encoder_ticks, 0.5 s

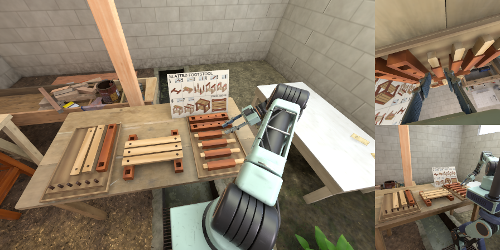R joints 41 73 0 59 37 90 34, 509 -196 797, -1 80 -60, -100 -1 0, 42. Torso joints 324. Base. Camera -3 124 1457, 65 -10 -75, -15 -99 0
2516,2875,2049,2721,2464,3068,2431,42,324,0,0,2048

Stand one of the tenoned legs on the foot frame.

2516,2914,2049,2691,2465,3061,2431,42,324,0,0,2048
